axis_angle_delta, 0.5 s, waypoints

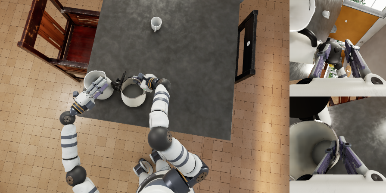R 555 -262 923, 61 29 -74, 44 -90 1, 9. L 606 -102 1041, 21 -97 -12, 30 -5 95, 42. Camera 310 -145 1878, 14 -10 -98, -59 -81 0

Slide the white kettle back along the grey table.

right position: -0.9 -3.0 0.3; rotation: 0.10 0.02 1.00 10.7; gripper: 0.0
left position: -0.1 0.0 0.0
